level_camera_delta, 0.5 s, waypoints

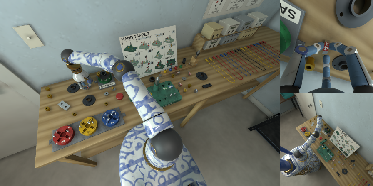R -369 645 510, 0 100 1, -92 0 -38, 23, tips 0 -14 147, 10 8 146, -28 16 146. Base. Head -22 55. Camera 676, 0 82 57, 100 0 0

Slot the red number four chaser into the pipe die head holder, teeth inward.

R500420460500468500485t500504498i496494496m500500500 B500500500
